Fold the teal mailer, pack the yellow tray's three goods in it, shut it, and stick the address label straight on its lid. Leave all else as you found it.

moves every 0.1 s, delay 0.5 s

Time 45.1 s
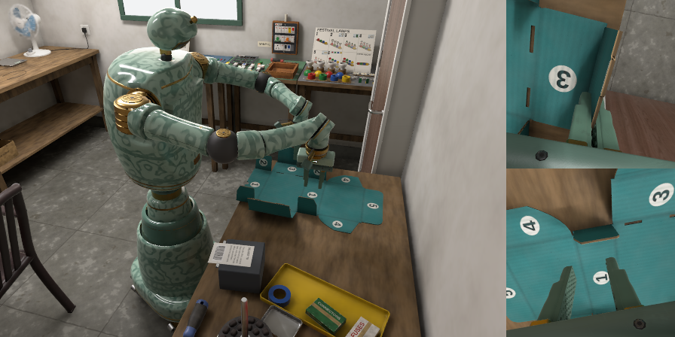C532 R548668491503599510403500524036e479614459 L543689570498600492528508596002e509630637

L499506502502500500540
L499506502501500500540
L499503499500500500540
L499499499501500500540
L499499499501500500511
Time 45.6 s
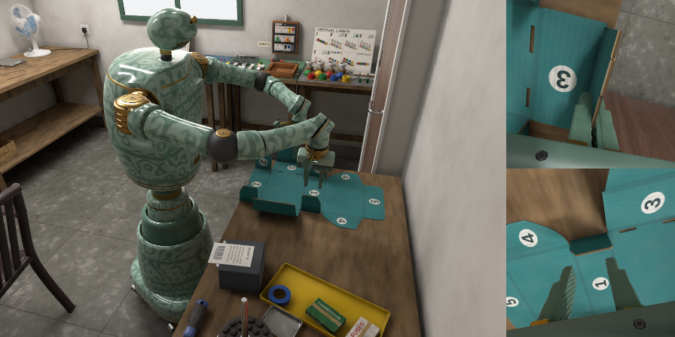C532 R548668491503599510403500524036e479614459 L542689572498600492525508597002e508630639

hold
hold
L499500501
L500499505
L502499509
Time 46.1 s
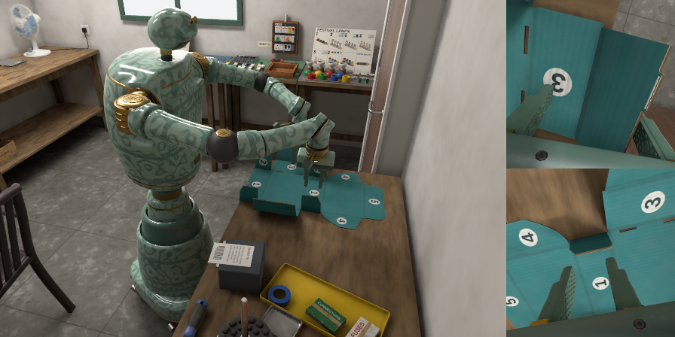C532 R548668491503599510403500524036e479614459 L542691572498600494525507597084e508631639

L503495512
L503488513
L502475509
L501464504
L499455499
L499454497500500500500
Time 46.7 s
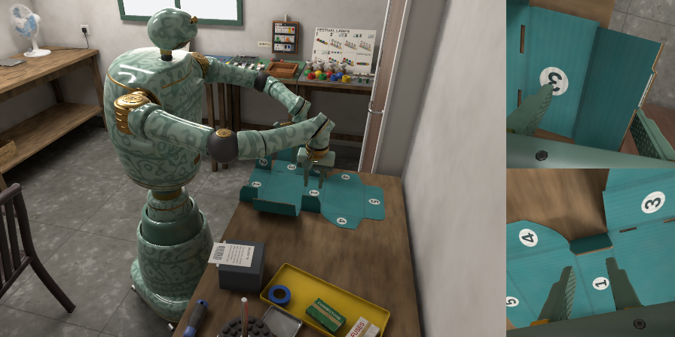C532 R548668491503599510403500524036e479614459 L542691574498600494525506597084e508630640

L499470498
L499489500
hold
hold
R499501500500500500540 L496500486499512499500
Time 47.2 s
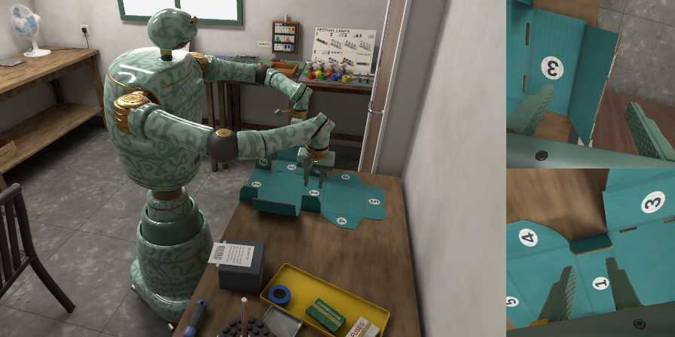C532 R548668491503599510403500524036e479614459 L543676578498600494525507597084e508622644

R499502500500500500540 L491500473498525497500
R500503500500500500540 L489500466498531497500e506511477
R500502500500500500519 L490500467498530497500e505512476
R500502501 L490500467498530497500
R499503500 L489501467498530497500
